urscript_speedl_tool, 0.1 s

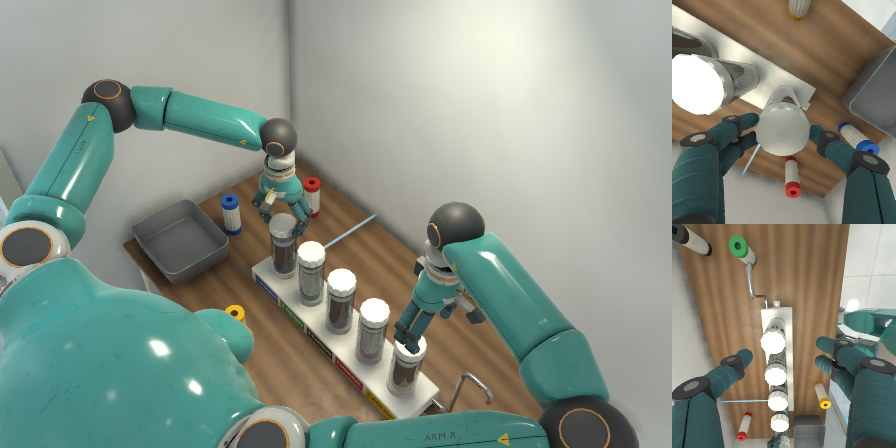R 178 792 512, 0 100 1, -74 0 -67, 69, tips 0 -44 146, 12 43 147, -12 43 147. L -80 919 847, 0 100 1, -92 0 38, 52, tips 0 35 145, 12 -35 147, -12 -34 147. Base. Camera 1128, 3 73 68, 100 -4 0

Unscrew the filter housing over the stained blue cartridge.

speedl(in_tool([0.000, 0.000, 0.000, 0.00, 0.00, 0.00]), a=5) # right
rq_move(114) # right
set_thumb([0.000, 0.000, 0.000]) # right
set_index([0.000, 0.000, 0.000]) # right
set_middle([0.000, 0.000, 0.000]) # right
speedl(in_tool([0.000, 0.000, 0.000, -0.01, 0.02, 1.72]), a=5) # left
rq_move(134) # left
set_thumb([0.000, 0.034, -0.001]) # left
set_index([0.000, -0.029, 0.000]) # left
set_middle([0.000, -0.034, 0.000]) # left
set_base([0.000, 0.000, 0.00])
